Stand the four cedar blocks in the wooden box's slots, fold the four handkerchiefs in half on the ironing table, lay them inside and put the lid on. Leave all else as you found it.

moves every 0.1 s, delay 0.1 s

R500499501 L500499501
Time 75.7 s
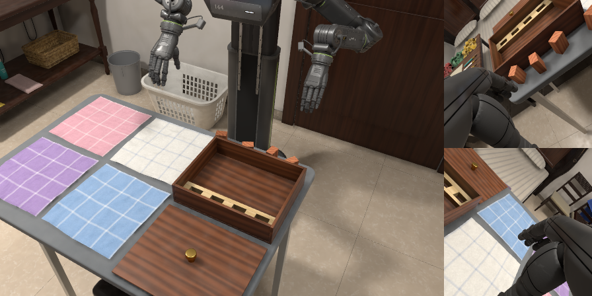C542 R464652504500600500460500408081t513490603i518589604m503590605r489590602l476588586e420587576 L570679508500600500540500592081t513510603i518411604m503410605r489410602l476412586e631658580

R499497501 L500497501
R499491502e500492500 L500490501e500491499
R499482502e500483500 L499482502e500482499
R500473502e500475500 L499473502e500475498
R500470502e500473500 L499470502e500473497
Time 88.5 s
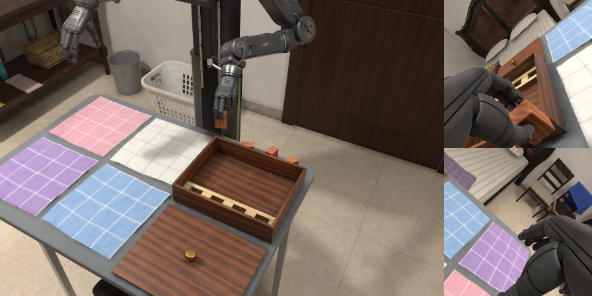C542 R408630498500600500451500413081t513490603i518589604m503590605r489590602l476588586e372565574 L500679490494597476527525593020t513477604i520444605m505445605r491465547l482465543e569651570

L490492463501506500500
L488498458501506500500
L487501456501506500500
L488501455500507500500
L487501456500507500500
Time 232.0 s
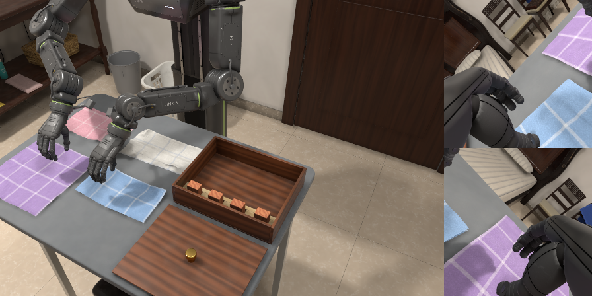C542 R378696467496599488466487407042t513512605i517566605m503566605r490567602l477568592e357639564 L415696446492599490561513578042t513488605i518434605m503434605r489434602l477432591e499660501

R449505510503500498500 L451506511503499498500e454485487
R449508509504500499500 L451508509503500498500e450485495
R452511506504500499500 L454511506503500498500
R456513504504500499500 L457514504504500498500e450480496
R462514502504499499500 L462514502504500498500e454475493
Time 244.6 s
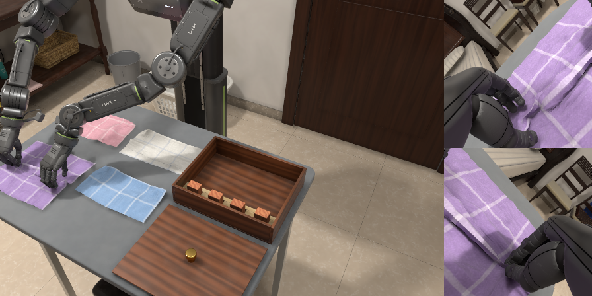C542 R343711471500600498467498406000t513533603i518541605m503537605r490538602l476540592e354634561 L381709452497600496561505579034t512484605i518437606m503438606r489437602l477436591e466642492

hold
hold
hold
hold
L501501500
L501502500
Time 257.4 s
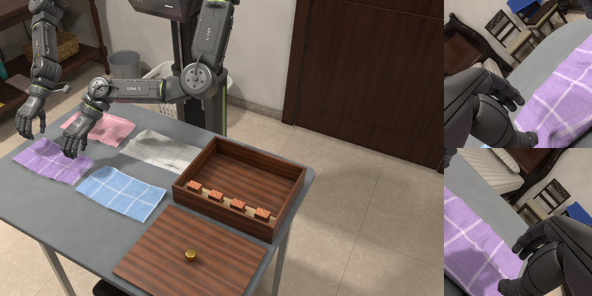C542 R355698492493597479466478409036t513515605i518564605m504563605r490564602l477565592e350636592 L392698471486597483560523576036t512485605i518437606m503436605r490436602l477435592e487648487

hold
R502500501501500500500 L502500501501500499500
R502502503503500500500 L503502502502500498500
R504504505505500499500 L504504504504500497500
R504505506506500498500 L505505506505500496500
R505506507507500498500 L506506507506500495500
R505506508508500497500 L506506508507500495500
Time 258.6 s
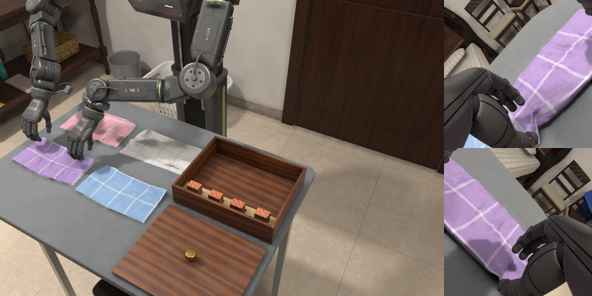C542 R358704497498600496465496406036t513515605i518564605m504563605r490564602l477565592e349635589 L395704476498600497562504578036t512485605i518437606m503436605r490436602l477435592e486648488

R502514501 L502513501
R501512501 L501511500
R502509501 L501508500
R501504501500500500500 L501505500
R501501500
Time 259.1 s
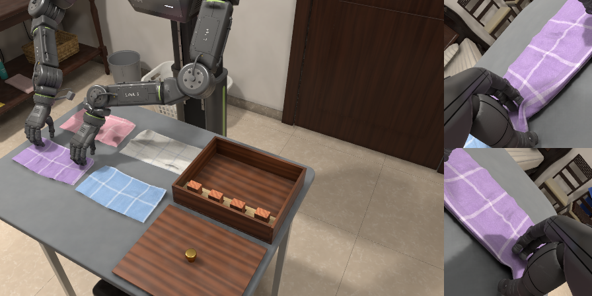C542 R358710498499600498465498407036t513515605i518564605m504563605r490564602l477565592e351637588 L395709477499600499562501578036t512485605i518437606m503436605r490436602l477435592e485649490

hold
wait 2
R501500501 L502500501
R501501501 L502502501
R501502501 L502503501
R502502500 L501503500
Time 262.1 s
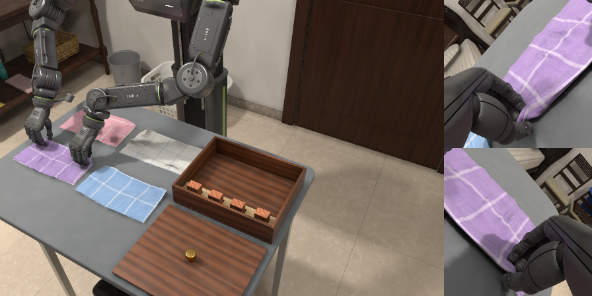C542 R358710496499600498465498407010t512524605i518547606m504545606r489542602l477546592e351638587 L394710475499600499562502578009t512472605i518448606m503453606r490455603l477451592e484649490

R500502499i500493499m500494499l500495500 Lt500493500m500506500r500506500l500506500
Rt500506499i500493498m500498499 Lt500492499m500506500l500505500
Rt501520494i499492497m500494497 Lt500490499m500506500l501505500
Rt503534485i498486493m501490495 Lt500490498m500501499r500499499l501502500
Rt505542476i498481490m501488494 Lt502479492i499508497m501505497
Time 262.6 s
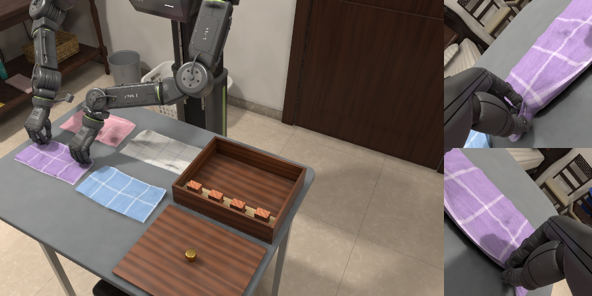C542 R358710496499600498465498406000t513528606i518540605m503540605r489539602l476540592e351638586 L394710475499600499562502578003t513469606i518448605m503459606r490462602l477460592e484649490

Ri498480489 Lt504466483i499516494m501509495
Ri497480489m501489494 Lt506459474i499520491m501513493
Li499518492
Ri497478488 Lt505460475
Rt505540476
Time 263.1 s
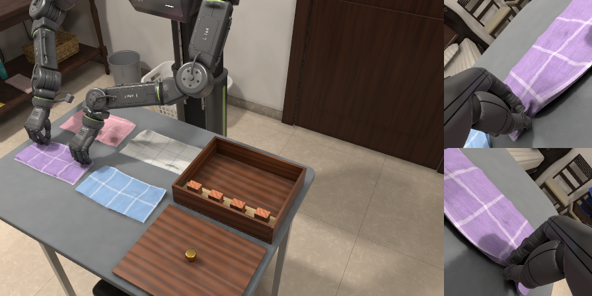C542 R358710496499600498465497407000t514530605i518542605m503540606r489539602l476540592e351638586 L394710475499600499562502578000t514465605i516452604m503458606r490461602l477459592e484649490

Rm502488493
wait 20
R500499499 L501500498499500500500
R499495498499500500500 L500496497499500501500
R499490496 L498491496498500501500
R499485495498499501500 L497485495498500502500
R499480495497499501500 L497480495497500502500
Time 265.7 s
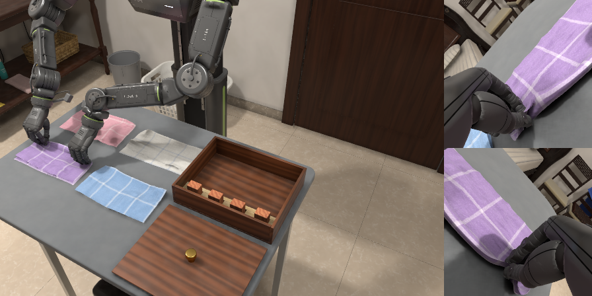C542 R357708495499600497465497407000t513532605i518542606m502540606r489539602l476540592e351637587 L394709474498600497562503578000t515465605i516452604m503457606r490460602l477459592e484649489

R499476495497500501500 L498476495497500503500
R499473494497500501500 L498473494497500503500
R499469493497500501500 L499470493497500502500
R500465493496500501500 L499466493497500502500
R500463493496500501500 L500463493497500502500e502489487
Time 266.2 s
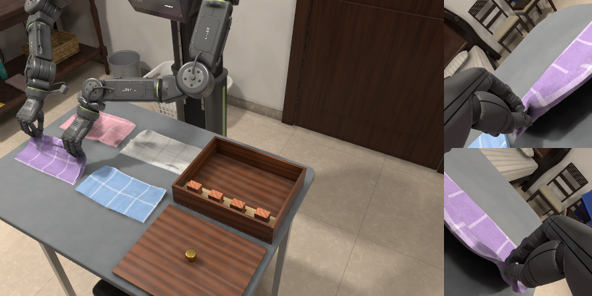C542 R356697492497600492465492407000t513532605i518542606m502540606r489539602l476540592e348633588 L392697471495600493562509578000t515465605i516452604m503457606r490460602l477459592e485646486

R502462493496500501500 L502462494497500503500e503488486
R505463493497500502500 L505462493497500502500
R510464493497500501500 L509464493498500502500
R514467493497500501500 L514467493498500502500
R519469494 L520470494
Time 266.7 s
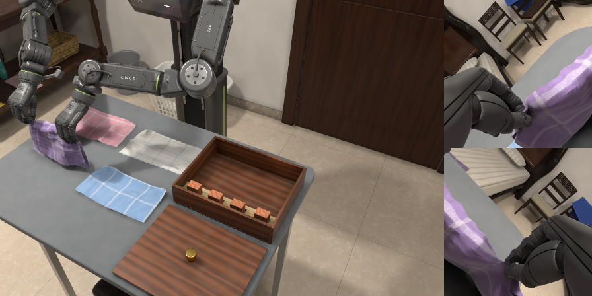C542 R358679488495599486465485407000t513532605i518542606m502540606r489539602l476540592e345629587 L394679467491599488561515577000t515465605i516452604m503457606r490460602l477459592e489642480

R524472494e499498488 L524472494498500501500
R530474494499500501500e500500485 L529475494
R533476494 L532477494
R535479494 L534479494e531487487
R536482493499500500500 L536482493500500500500e533483486
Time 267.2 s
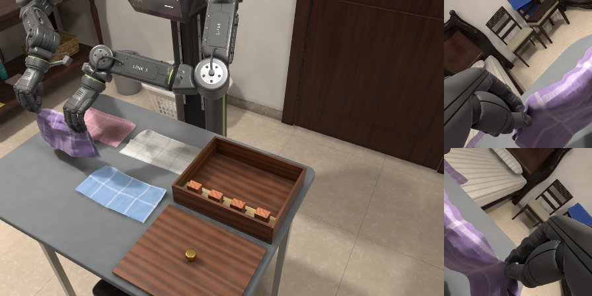C542 R369668485494599485465483408000t513532605i518542606m502540606r489539602l476540592e346629581 L405669464490599487561517577000t515465605i516452604m503457606r490460602l477459592e500638475

R536486492 L536485492e535483488
R537488491 L537489491500500500500e536487493
R538492490 L538492490e538488496
R539494489e515510468 L538495489
R540496487500499500500e505489460 L539497488
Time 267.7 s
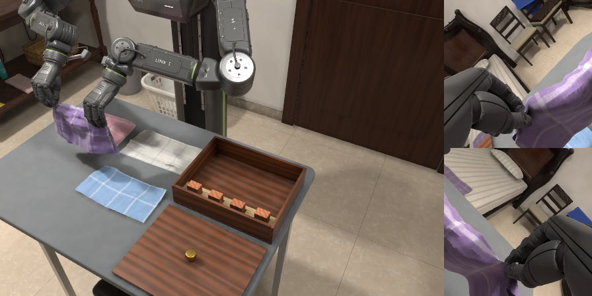C542 R385663481494599484465483408000t513532605i518542606m502540606r489539602l476540592e352635569 L421663460489598486561517577000t515465605i516452604m503457606r490460602l477459592e517632472

R540497487e496463451 L539498487
R539499487e494446445 L539499487
R537499488e501443444 L539499487
R536499489e510448447 L538499488
R535499489e518457452 L536499489
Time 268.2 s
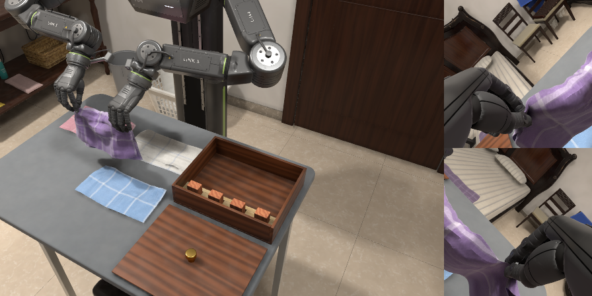C542 R403662474494598483466482408000t513532605i518542606m502540606r489539602l476540592e352615545 L439662454489598486561517577000t515465605i516452604m503457606r490460602l477459592e536624474

R533499490e521464459 L534499490
R531498490e524474465 L532499491
R529498491e524478470 L530499491
R527498492e524482474 L527499492
R525499493e523487478 L524499493
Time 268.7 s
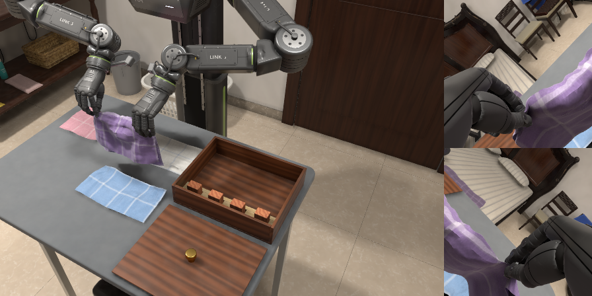C542 R418662469494598484466483408000t513532605i519542606m503540606r489539602l476540592e363602529 L454662449489599486561517577000t515465605i516452604m503457606r490460602l477459592e550616479

R522499494e521490482 L522499493
R520499495e519492485 L520499494500499500500
R518498495e518494487 L518499495
R516499496e514495490 L515499496
R513499497e512497492 L513499497
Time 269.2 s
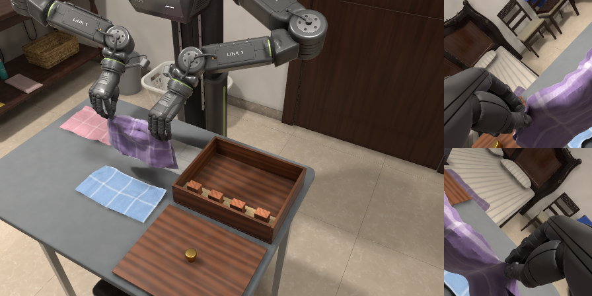C542 R428662465494599484466483407000t513532605i519542606m503540606r489539602l476540592e371599522 L464662445489599486561517578000t515465605i516452604m503457606r490460602l477459592e557609483

R510499498e511495493 L511499498
R508499498e509494494 L508499499
R505499500e506495496 L505499500
hold
R500499501
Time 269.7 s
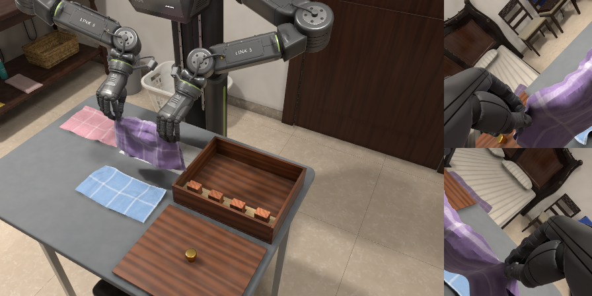C542 R431662464494599484466483407000t513532605i519542606m503540606r489539602l476540592e375597520 L468662444489599487561517578000t515465605i516452604m503457606r490460602l477459592e559607484

hold
hold
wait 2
R499499503 L499499502
L498499502
R498499503
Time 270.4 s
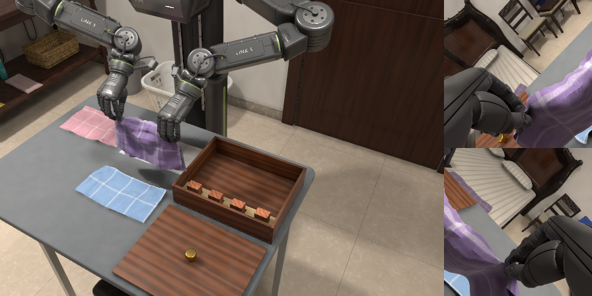C542 R431662464494599484466483407000t513532605i519542606m503540606r489539602l476540592e375597520 L468662444489599487561517578000t515465605i516452604m503457606r490460602l477459592e559607484

L499499502
hold
hold
hold
B499502500
B495509500
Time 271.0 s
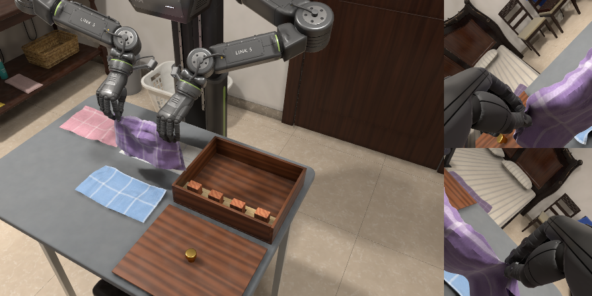C542 R431662465494599484466483407000t513532605i519542606m503540606r489539602l476540592e375597520 L467662444489599486561517578000t515465605i516452604m503457606r490460602l477459592e559607484

B489520500
B484530500
B479539500
B475546500
B472551500
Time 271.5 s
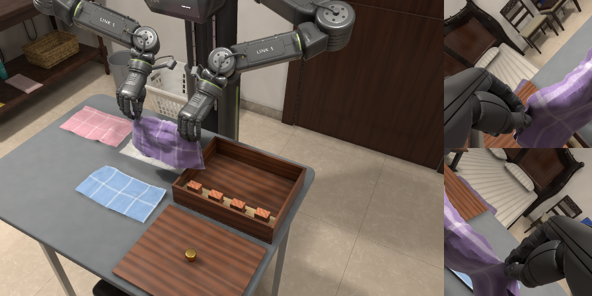C542 R451662464494599484466483407000t513532605i519542606m503540606r489539602l476540592e395597520 L487662444490599486561517578000t515465605i516452604m503457606r490460602l477459592e579607484

B471554500
B470556500
B470556500
B471553500
L499499502499500500500 B474549500
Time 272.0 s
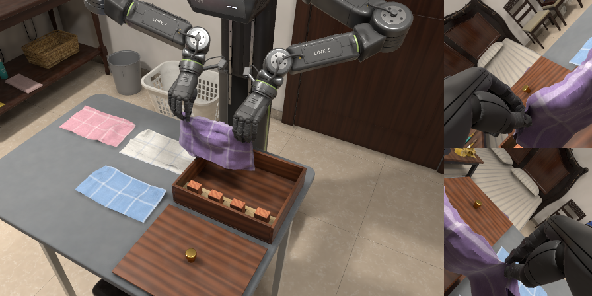C542 R488662464494599484466483407000t513532605i519542606m503540606r489539602l476540592e428597519 L524662443489598486561517578000t515465605i516452604m503457606r490460602l477459592e612607483

B477543500
B481535500
R497500501 B486525500
B492515500
B497506500
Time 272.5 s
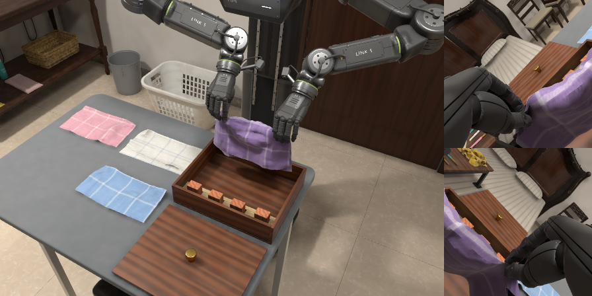C542 R505662463494599484466483407000t513532605i519542606m503540606r489539602l476540592e447597519 L541662443489598486561518578000t515465605i516452604m503457606r490460602l477459592e631607482

hold
hold
hold
hold
hold
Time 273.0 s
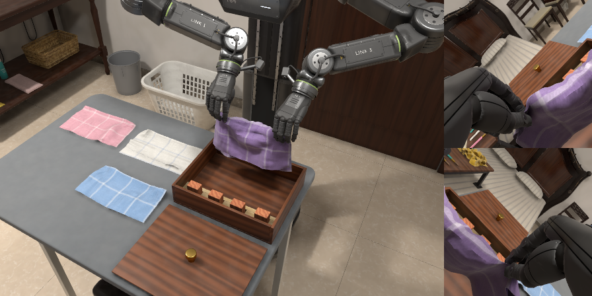C542 R504662463494599484466483407000t513532605i519542606m503540606r489539602l476540592e448597519 L540662443489598486561518578000t515465605i516452604m503457606r490460602l477459592e632607483

hold
hold
hold
hold
hold
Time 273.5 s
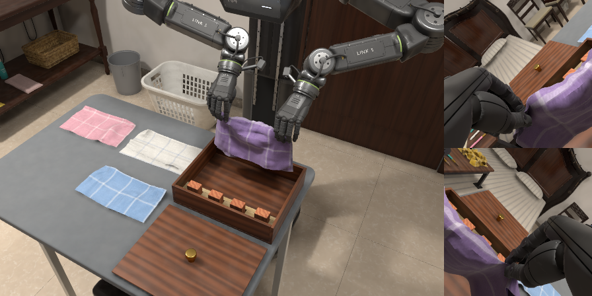C542 R504662463494599484466483407000t513532605i519542606m503540606r489539602l476540592e448597519 L540662443489598486561518578000t515465605i516452604m503457606r490460602l477459592e632607483

hold
hold
hold
hold
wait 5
R501502504e502500499 L501502504
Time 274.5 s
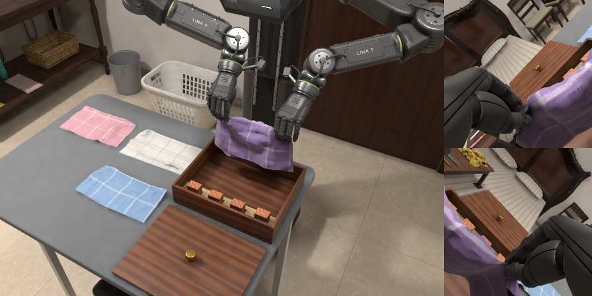C542 R504662463494599484466483407000t513532605i519542606m503540606r489539602l476540592e448597519 L540662443489598486561518578000t515465605i516452604m503457606r490460602l477459592e632607483

R502505506e505496497 L502505506
R503510509e506493496 L503509510501500499500
R504513511501500499500e508490495 L504511512
R505514513e509493495 L504513513501500499500
R505515513e508499496 L505515513501500499500
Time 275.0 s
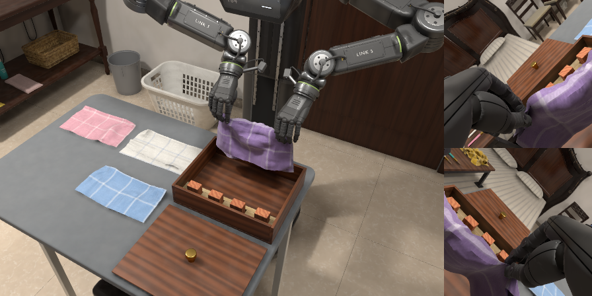C542 R505666466495599484466484407000t513532605i519542606m503540606r489539602l476540592e451594517 L542666446490599487561517578000t515465605i516452604m503457606r490460602l477459592e632607484

R505515513501500500500e507506497 L505515513
R506515513e505509498 L505515513501500499500
R505515513502500500500e506510498 L505514513
R505514512 L505514513
R505511510 L505511510
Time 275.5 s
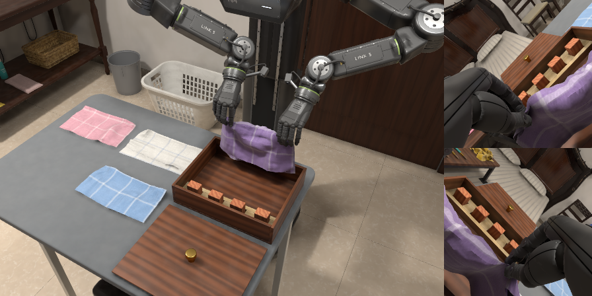C542 R508673471495599486466485407000t513532605i519542606m503540606r489539602l476540592e453598516 L544673451491599488561515578000t515465605i516452604m503457606r490460602l477459592e633609485

R503508507 L504508508501500499500
R502504505 L502504505
R500502503
R500500502500500499500
hold
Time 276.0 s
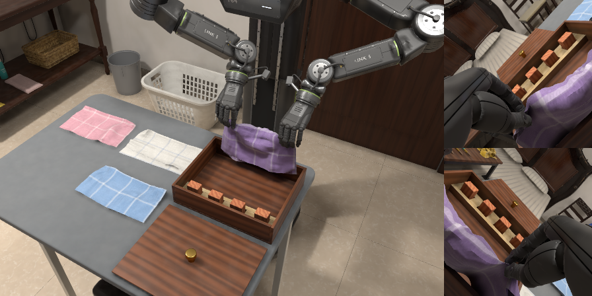C542 R509676473495599487466486407000t513532605i519542606m503540606r489539602l476540592e454600516 L545676453492599489561513578000t515465605i516452604m503457606r490460602l477459592e634609486

hold
R499499501
hold
R499501501 L499500501
R500503502 L500503502
R501507502 L500507502
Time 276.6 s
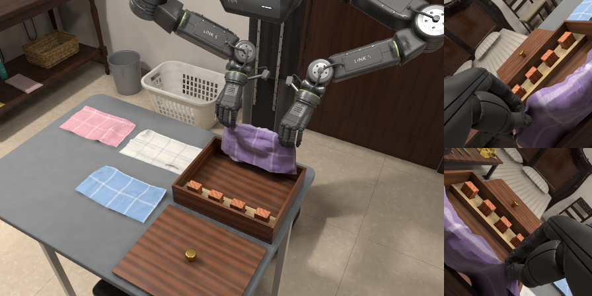C542 R509676473496599487466486407000t513532605i519542606m503540606r489539602l476540592e454600516 L545676453492599489561513578000t515465605i516452604m503457606r490460602l477459592e634609486

R501510502 L501510502500501501500
R499513500 L499513499
R497515496501500500500 L498515496500500500500
R494516492502500500500e503506500 L495516493501500499500
R492516489502500499500 L493516489502500498500
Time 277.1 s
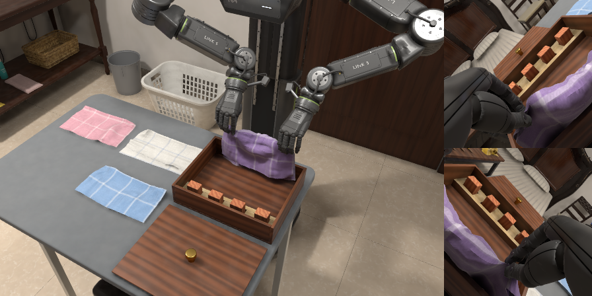C542 R509682472495599488466487407000t513532605i519542606m503540606r489539602l476540592e455604516 L545682452492599490561513578000t515465605i516452604m503457606r490460602l477459592e632613485

R491515488502500499500 L492515486502500498500
R491515486503500499500 L491515486502500498500
R491514486503500499500 L491514486502500498500
R491514485503500499500e497515505 L491514485502500498500
R490514485502500498500e496520507 L491513485502500498500
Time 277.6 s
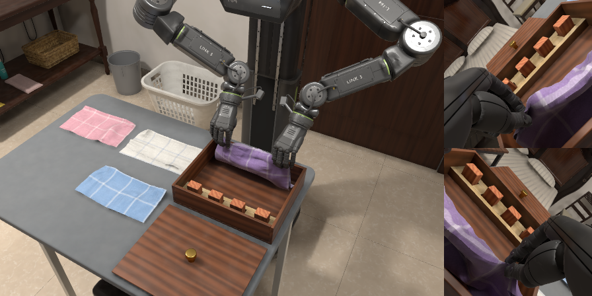C542 R505690465497600493466492406000t513532605i519542606m503540606r489539602l476540592e455608517 L541690445495600494562508578000t515465605i516452604m503457606r490460602l477459592e626619482

R490514485502500499500e495522509 L490513485502500498500
R490514486502500499500e499520507 L490514485502500498500
R490514486503500499500e502518505 L491514485502500498500
R490514485503500498500e503518505 L491514485502500498500
R490514485503500498500e504517505 L491513485502500498500
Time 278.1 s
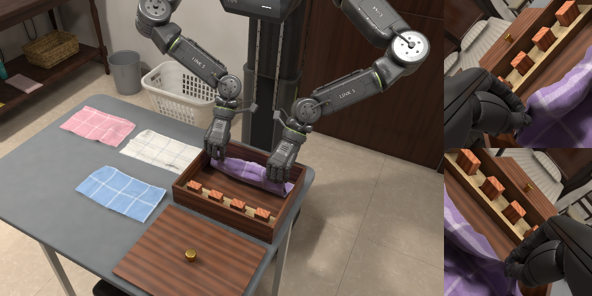C542 R501696458499600498466498406000t513532605i519542606m502540606r489539602l476540592e454616520 L537696438498600498562503578000t515465605i516452604m503457606r490460602l477459592e619624479

R490514486503500499500 L491514485502500498500
R491514486503500499500 L491514485503500498500
R491514486502500499500 L491513486503500498500
R492512487502500499500e510513502 L492512487502500498500
R492510489502500499500e509515503 L493510489502500498500
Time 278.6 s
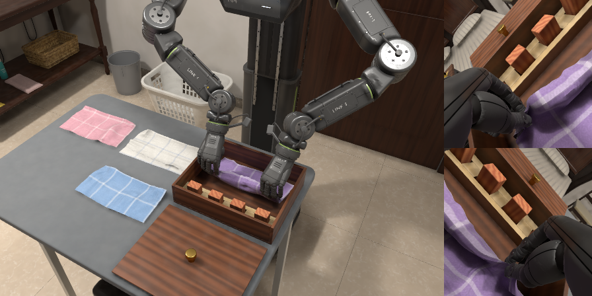C542 R496703451501600503466503406000t513533605i519543606m502540606r489539602l476540592e458622521 L533703431501600502562497578000t515465605i516452604m503457606r490460602l477459592e610627476

R494509491503500499500e510513503 L493508491502500498500
R495507493502500499500e509511502 L494506493502500498500
R496505495501500499500e508509502 L495505495
R497503498t505538477e505507502 L498503497
hold
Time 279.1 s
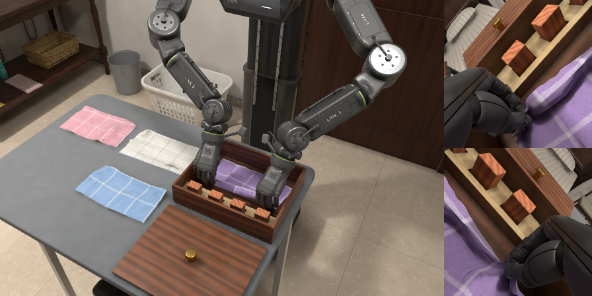C542 R494707447502600506466507406000t513533605i519543606m502540606r489539602l476540592e461626522 L531707427503600505562494578000t515465605i516452604m503457606r490460602l477459592e605629474

hold
R500499501500500500500
hold
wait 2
R500499502t505534480i497480489m502491494r500501501l500501500 L500499501500499499500t503466479i501515493m501512493r500499501l499498500
R500499503499500500500t502519491i498493496m501500497r499507501l499506501e500505503 L500498502499499500500t501482490i501507497m500503496r499494501l499494500
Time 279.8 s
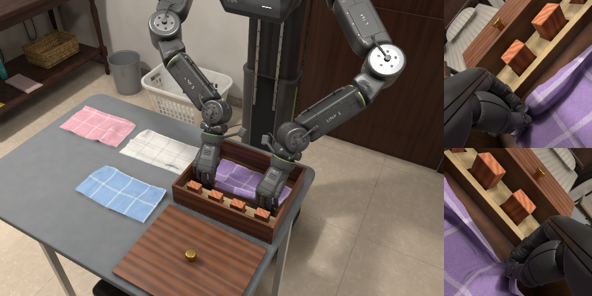C542 R494707447502600506466507406000t513533605i519543606m502540606r489539602l476540592e461627522 L531707427503600505562494578000t515465605i516452604m503457606r490460602l477459592e605629474

R500498503497501501500t500499498i499505499m500511500r499513500l500513500e498508505 L499497502498499501500t498503498i501498500m500492499r500489500l499489500
R500497502495501502500t500491500i500512500m500511500r500511500l500513500e498508506 L500496502496500502500t497511500i500495501m501490500l500488500
R499495501494500502500t500488501i500509499m501510500r501507500 L499495501496500503500t497512500i500494501m501490500r501493500
R499495500495500502500t500491502r501505500l501505500 L499495500495500503500i500496501m500495500r500495500l501495500
R498496499495500502500t500497501i500501500m501502500 L499496499496500504500t500503500
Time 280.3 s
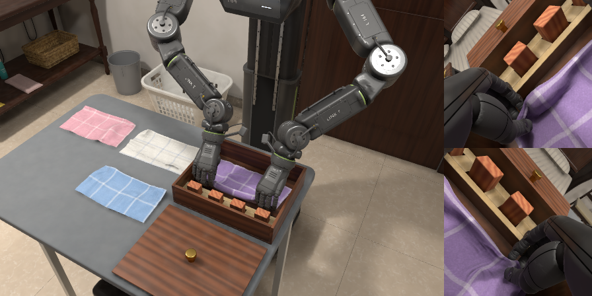C542 R494706447500600501465501406015t513526604i518554605m503553605r489552602l476554592e460629524 L531705427501600501561499579015t513474604i517447605m504446605r490449602l476446592e607629475

R498496498495500502500r500502500 L498496498495500504500m500501500
R497495498494500502500t500501500 L497495497495500504500i500501500
R496495497494500502500i500499500 L497495496495500503500
R496495496495500502500 L497494496496500503500
R497494496495500502500 L497493496496500503500
